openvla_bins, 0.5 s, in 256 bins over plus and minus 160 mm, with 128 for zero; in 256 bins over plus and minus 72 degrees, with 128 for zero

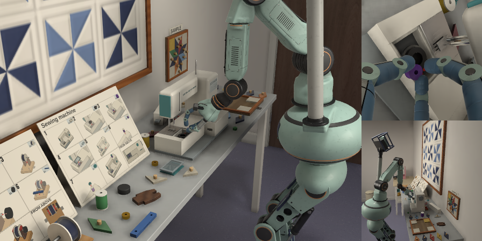R 33 22 1743, -67 56 49, -2 -67 74, 16, tips 0 -18 147, 11 6 144, -16 9 147. Base. Camera 817, 0 -92 -39

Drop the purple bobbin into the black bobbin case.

109 133 143 128 128 127 3 128 128 128 128 128 128 128 128 128 128 128 128
